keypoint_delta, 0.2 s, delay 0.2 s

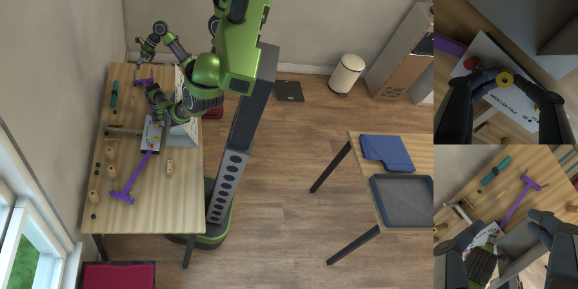R -210 1283 1410, -22 96 16, 52 -2 85, 71, tips 0 -45 146, 12 44 147, -12 43 147. L -113 1580 1237, -5 100 7, 60 8 -79, 19, tips 0 19 144, 12 -17 146, -12 -17 146. Base. Camera 2446, 12 81 58, 99 -15 0

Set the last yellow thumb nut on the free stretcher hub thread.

R500500500497500497502500504t500500500i500501500m500500500 L491500499487498511541501497t500474488i500525488m500525488 B500500500
